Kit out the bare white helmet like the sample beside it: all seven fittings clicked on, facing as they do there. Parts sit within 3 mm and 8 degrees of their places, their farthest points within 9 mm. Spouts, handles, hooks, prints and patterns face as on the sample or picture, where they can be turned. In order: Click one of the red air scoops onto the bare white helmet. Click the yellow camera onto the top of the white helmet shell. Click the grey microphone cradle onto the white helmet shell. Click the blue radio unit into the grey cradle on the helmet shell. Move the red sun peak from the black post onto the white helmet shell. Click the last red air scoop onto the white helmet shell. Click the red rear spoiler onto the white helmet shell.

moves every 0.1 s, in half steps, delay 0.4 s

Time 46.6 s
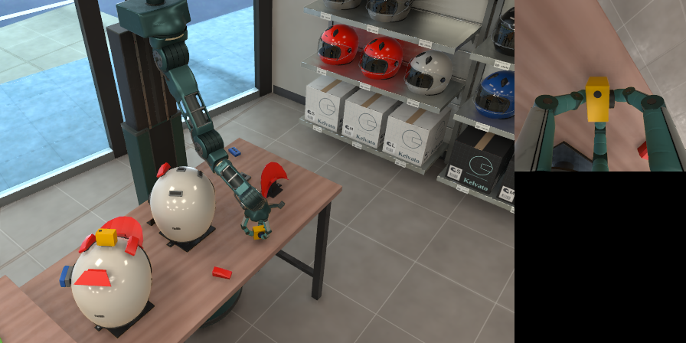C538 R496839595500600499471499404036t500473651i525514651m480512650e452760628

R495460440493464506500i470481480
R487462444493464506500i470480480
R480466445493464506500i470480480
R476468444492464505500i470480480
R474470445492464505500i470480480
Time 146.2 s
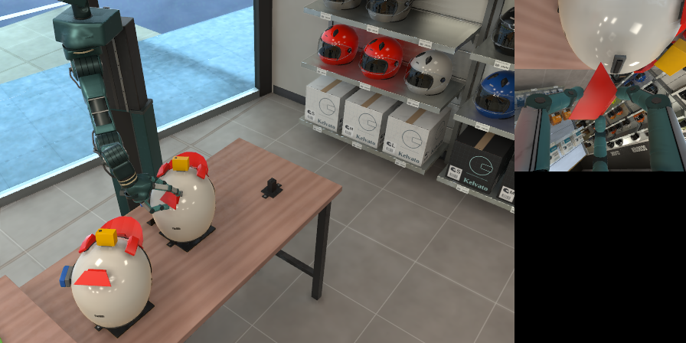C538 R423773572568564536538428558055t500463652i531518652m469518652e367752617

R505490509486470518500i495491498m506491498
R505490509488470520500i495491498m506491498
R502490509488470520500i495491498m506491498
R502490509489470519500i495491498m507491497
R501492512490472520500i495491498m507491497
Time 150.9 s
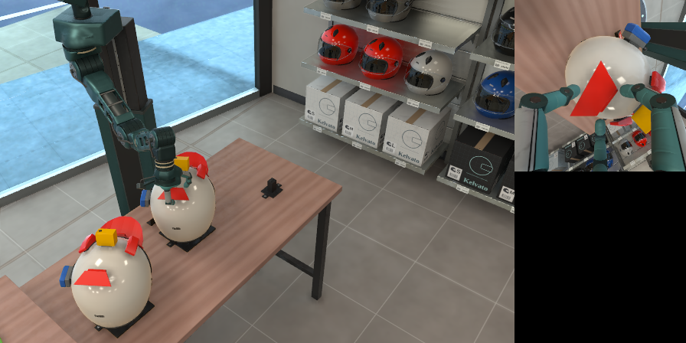C538 R424777584503591541507459591067t500458652i536521652m464521652e387744624

R500502500498500501500t500503499i495497498m505497498
R498504501t500501500i499499500m501499500
R501508504i499499500m501500500
R501512507t500504499i495497499m505497499
R500514510t500507498i490495496m509495496
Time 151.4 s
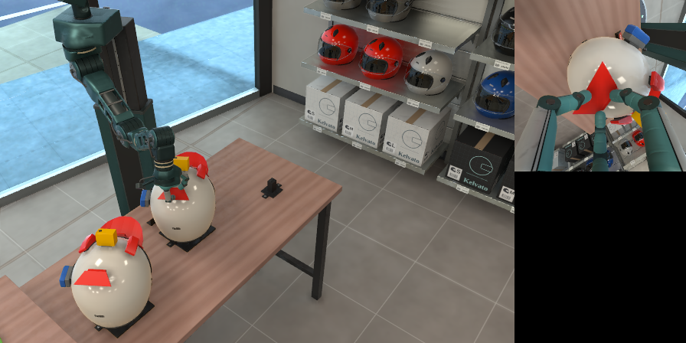C538 R424776583504591541507459591031t500477652i521512653m479512653e387743623

R501520514t500509497i490494495m510494495
R502524519
R504524522503500500500
R504526528m502499500
R505528529i499500500
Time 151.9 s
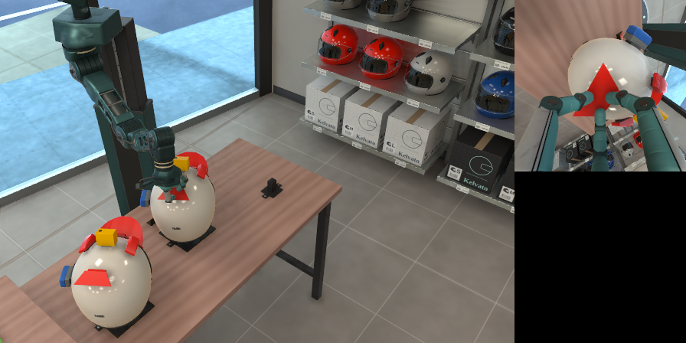C538 R424777583504592540507460591019t500480651i514508651m485509651e387745624

hold
hold
R503512513
R500498500
R499488493t500503500
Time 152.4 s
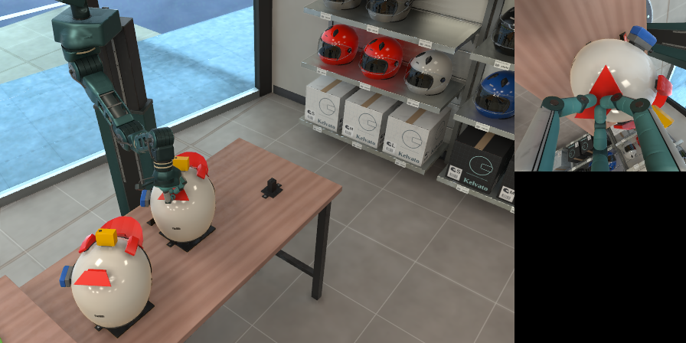C538 R424778583505593537508463593006t500485648i508504647m492505647e386747625

R498476484t500502500
R495462474t500492503i508504503m492504503
R491452466t500475504i524514505m476514505
R493444465500502500500t500465503i533519504m467519504
R494444467t500472501i528516502m472516502
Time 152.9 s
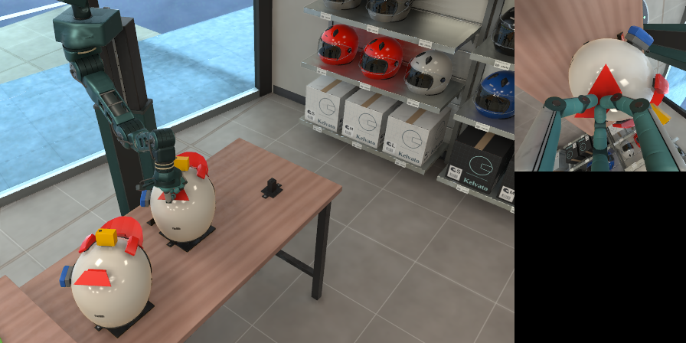C538 R424777583503592540507460591004t500487649i508504648m492505648e387744624

R495452474
R496464482497500500500
R498480491
hold
hold
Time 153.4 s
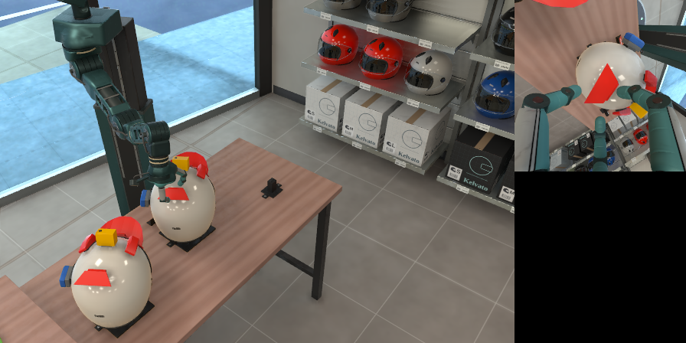C538 R422765574504591540508459591070t500454653i537521653m463521653e386729617

hold
hold
hold
hold
hold
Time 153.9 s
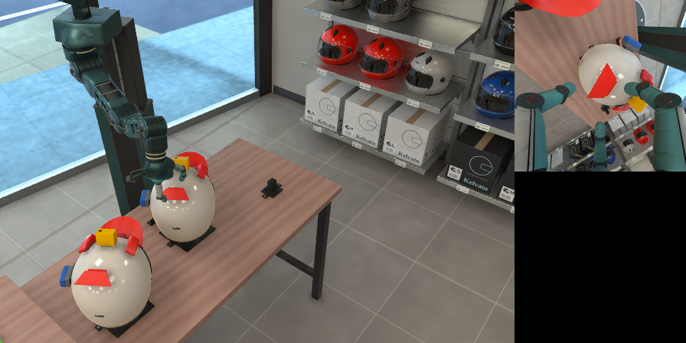C538 R422760572504592539508460591084t500449653i543525652m456525653e386723616

hold
hold
hold
hold
hold
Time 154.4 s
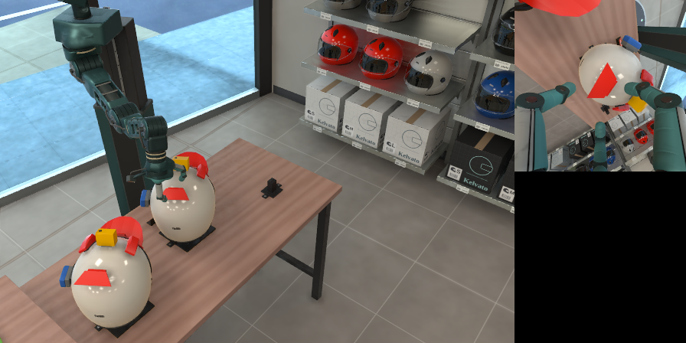C538 R422760572504592539508460591084t500449653i543525652m456525653e386723616

done
